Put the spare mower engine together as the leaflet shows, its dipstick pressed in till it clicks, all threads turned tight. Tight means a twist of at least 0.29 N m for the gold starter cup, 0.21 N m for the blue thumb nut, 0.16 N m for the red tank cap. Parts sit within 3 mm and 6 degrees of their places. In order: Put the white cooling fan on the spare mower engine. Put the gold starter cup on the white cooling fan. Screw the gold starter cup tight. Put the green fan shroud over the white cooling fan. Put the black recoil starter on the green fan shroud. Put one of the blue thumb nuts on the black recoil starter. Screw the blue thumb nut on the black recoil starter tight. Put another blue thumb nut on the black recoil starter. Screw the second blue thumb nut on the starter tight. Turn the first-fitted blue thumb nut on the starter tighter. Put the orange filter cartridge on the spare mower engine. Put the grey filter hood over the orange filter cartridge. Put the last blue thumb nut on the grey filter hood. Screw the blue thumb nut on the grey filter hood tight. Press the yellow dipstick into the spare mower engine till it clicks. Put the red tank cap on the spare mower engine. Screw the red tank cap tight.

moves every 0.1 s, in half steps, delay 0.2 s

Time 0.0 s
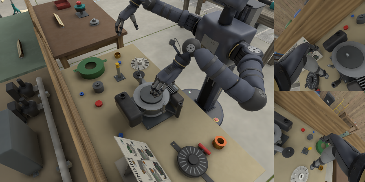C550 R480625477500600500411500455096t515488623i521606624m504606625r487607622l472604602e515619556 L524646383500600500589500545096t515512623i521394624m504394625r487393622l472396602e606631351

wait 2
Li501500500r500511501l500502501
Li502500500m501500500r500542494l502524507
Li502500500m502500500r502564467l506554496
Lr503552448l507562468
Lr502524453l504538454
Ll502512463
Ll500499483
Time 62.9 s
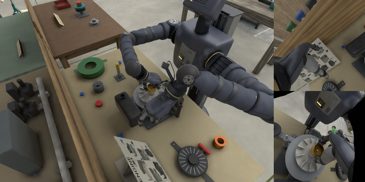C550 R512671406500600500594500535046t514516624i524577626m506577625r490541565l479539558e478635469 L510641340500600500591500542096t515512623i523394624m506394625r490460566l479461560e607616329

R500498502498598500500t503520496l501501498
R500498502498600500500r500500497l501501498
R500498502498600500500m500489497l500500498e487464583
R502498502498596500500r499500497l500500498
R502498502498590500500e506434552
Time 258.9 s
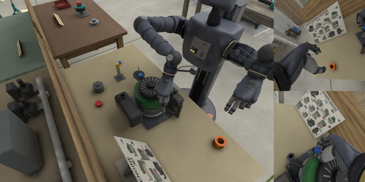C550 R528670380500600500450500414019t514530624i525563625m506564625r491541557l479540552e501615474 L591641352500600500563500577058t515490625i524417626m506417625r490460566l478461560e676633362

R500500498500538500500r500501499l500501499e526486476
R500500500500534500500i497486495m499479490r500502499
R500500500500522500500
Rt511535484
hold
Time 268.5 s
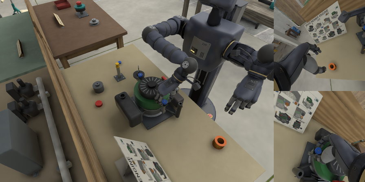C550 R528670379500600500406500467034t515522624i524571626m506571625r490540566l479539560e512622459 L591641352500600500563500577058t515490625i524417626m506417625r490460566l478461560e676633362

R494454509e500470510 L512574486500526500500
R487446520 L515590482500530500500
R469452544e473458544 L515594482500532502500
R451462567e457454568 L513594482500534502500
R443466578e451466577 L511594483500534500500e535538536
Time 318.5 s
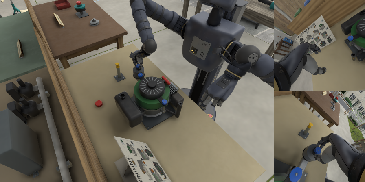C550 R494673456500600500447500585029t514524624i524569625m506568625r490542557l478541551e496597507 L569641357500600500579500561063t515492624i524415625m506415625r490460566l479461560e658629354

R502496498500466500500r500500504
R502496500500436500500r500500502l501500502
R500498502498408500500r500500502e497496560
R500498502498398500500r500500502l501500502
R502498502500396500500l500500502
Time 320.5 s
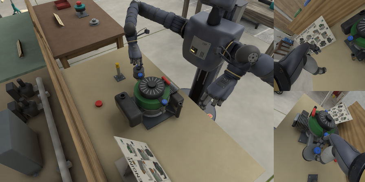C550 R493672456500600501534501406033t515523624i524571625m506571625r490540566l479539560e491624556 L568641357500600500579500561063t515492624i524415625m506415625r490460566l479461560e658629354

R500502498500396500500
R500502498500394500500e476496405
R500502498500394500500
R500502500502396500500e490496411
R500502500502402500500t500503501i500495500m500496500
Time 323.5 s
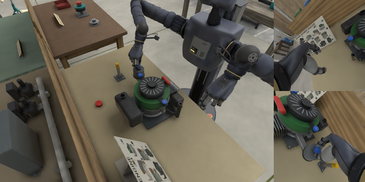C550 R494673456500600500449500414019t514530624i524564626m506563625r490542556l478542551e493621557 L568641357500600500579500561063t515492624i524415625m506415625r490460566l479461560e658629354

R503500496502602500500
R503500496502602502500
R503502496502602500500e498460386
R501502496502602500500e507462394
R501500496502602500500e517458403
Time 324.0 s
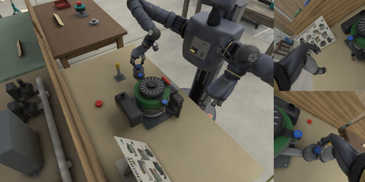C550 R494673456501600499401500490019t514530624i524564626m506563625r490543556l478542551e489609533 L568641357500600500579500561063t515492624i524415625m506415625r490460566l479461560e658629354

R500502498502600500500e527456415
R500502498502586500500e531458434
R500500498502566500500t504515496i499491497m500494497
R498500498500540500500t502507499i499496499m500497499
R498502498500518498500t500499500i499500500m499500500
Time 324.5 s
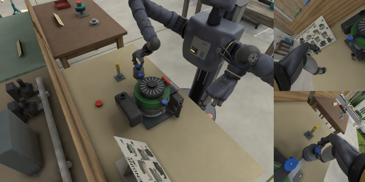C550 R494673456500600500432500573019t514530624i524564626m506563625r490543556l478542551e494598510 L569641357500600500579500561063t515492624i524415625m506415625r490460566l479461560e658629354

Rt500498500i500502500m500501500
Rt501497500i500503500m500503500
Rt501496500i500504500m500504500
Rt501495500i500506500m500506500r500499502l500499501
Rt501497500i500504500m500505500r500498506l500500503
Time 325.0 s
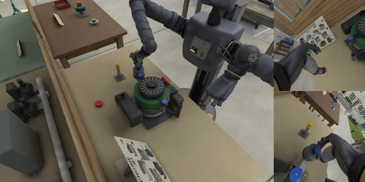C550 R494674456500600500447500585024t513527624i524566626m506565625r490543556l478542551e495598507 L569641357500600500579500561063t515492624i524415625m506415625r490460566l479461560e658629354

Rr500498504l500499504
Rr500497504l501497504
R500498500500490502500m501500500r500498504l501498504
R500496502500474502500l501499504
R502496502500446500500e504490527
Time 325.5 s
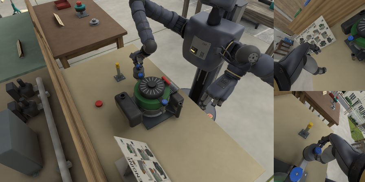C550 R494674456500600500447500585033t514523624i524571626m506571625r490541561l478540555e495598507 L569641357500600500579500561063t515492624i524415625m506415625r490460566l479461560e658629354

R502496502500418500500r500500502
R502498502500402500500l500500501
R500498500500396500500r500501501e493510584
R500498502500396500500r500501501
R500498502500396500500e495536611
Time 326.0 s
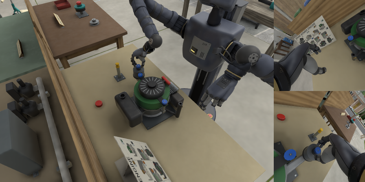C550 R494673456500600500408500540033t514523624i524571626m507571625r490539565l479539559e494597517 L569641357500600500579499561063t515492624i524415625m506415625r490460566l479461560e658629354

R500498502500396500500
R500498502500396500500
R500500502500402500500e511562599
R500500502498410500500
R500500500498416500500
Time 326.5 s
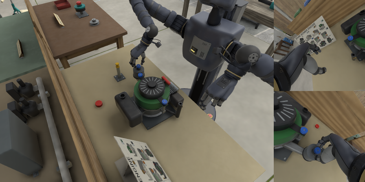C550 R494672456500600500417500444033t514523624i524571626m507571625r490540566l479539560e493609547 L569641357500600500579500561063t515492624i524415625m506415625r490460566l479461560e658629354

R498500500500420498500
R496500499500422498500
R498500500500422500500e491534505
R498500502500422500500
R498502502500420500500
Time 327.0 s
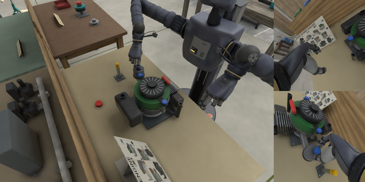C550 R494672456500600500483500401033t514523624i524571626m507571625r490540566l479539560e495621560 L569641357500600500579500561063t515492624i524415625m506415625r490460566l479461560e658629354

R500500500498412500500
R500500498500404500500
R500502498500400500500e469500426
R500502498500396500500
R500500498500396500500e475496411
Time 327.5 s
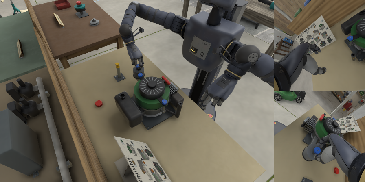C550 R493672456500600500560500420033t514523624i524571626m507571625r490540566l479539560e489626551 L569641357500600500579500561063t515492624i524415625m506415625r490460566l479461560e658629354

R500502500500396500500
R500502500500394502500e486496407
R500502498500396502500t501502500i500496500m500498500
R500502498502416500500t501505500i500493499m500495500e499494431
R500504500502444500500i500493499m500495500
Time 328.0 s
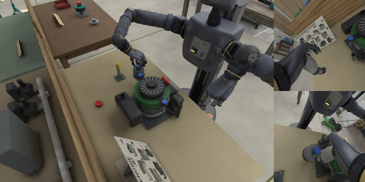C550 R494673456500600500600500508033t514523624i524571626m507571625r490540566l479539560e483625527 L568641357500600500579500561063t515492624i524415625m506415625r490460566l479461560e658629354

R498504502500470502500t500505500i500494500m500495500
R500502502t500504500i500500501m500495500
Rt500504499i499498499m499498499
R500500500500504500500t501510497i499495498m499497498r500500497l500500498
R500500500500518500500t501512497i499494498m499497498l501500497
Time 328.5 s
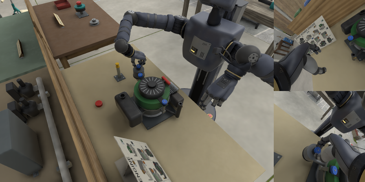C550 R494673456500600500585500552023t515527625i524565626m507565626r490540566l479539560e483625516 L569641357500600500579500561063t515492624i524415625m506415625r490460566l479461560e658629354

R500500502500538500500t501512497i499493498m500495498r500500497
R500500502500564500500r500500497l501501497e501498547
R500500502500588500500t502511497r500500497
R500500502500598500500t503512497i499492498l500500498
R500500502500600500500t503514496m500494498r500500497l500500498e514504589
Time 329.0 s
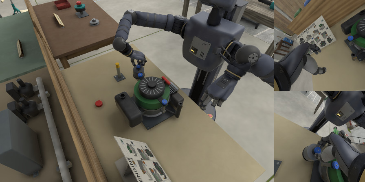C550 R493673456500600500597500525020t514529624i524564625m506564625r490540562l479539556e483625522 L568641357500600500579499561063t515492624i524415625m506415625r490460566l479461560e658629354

R500500502500602500500t503516495i499491497m500493498l500500498
R502500502500602500500r500501497l500501498e528498593
R502500502498602502500l500501498
R502500502498600502500
R502500500500594500500r500501499l500501499e529490557
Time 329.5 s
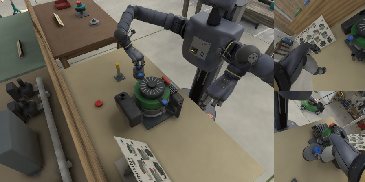C550 R493673456500600501576500435020t514529624i524564625m506564625r490540558l479540553e487626546 L569641357500600500579499561063t515492624i524415625m506415625r490460566l479461560e658629354

R502500500500588500500e526478539
R502500500500582502500
R502500500500578502500t504516496r499501499l500501499
R502500500500578500500
R502500500500582500500e491492480
